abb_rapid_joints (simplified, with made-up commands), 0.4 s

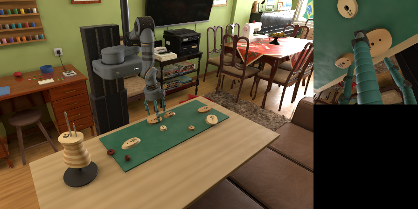R joints -97 111 58 117 49 15 -74, 348 129 846, 0 18 -98, 6 -98 -18, 101. Torso joints 866. Base. Camera 1224 -502 1526, -71 51 -49, 58 81 -1
MoveAbsJ [-96.5,111.3,58.1,117.0,48.7,14.8,-73.7], v10, fine, tool0;
g_MoveTo 100.5;
Set_torso [866.1];
Set_base [0.0,0.0,0.0];

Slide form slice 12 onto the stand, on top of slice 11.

MoveAbsJ [-98.7,113.2,62.6,113.0,50.2,14.5,-75.2], v60, fine, tool0;
g_MoveTo 80.6;
Set_base [0.0,-0.2,0.0];
